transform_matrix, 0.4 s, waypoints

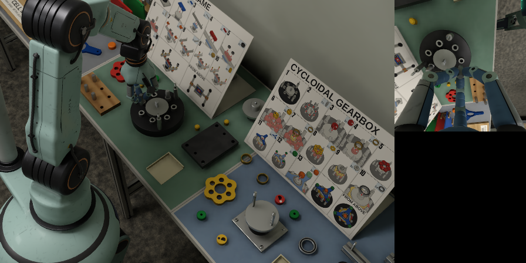R 302 150 131, 0 1 -100, -76 65 1, 9, tips 0 -12 146, 11 6 146, -11 6 146. Base. Camera -164 -708 1265, 37 46 -81, 78 -62 0
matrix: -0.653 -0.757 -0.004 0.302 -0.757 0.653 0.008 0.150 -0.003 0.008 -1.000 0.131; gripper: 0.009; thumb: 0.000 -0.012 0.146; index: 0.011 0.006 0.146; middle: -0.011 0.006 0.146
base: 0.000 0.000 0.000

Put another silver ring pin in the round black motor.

matrix: -0.620 -0.785 -0.004 0.309 -0.785 0.620 -0.006 0.116 0.007 -0.001 -1.000 0.098; gripper: 0.000; thumb: 0.000 -0.001 0.141; index: -0.001 -0.001 0.138; middle: 0.002 0.000 0.139
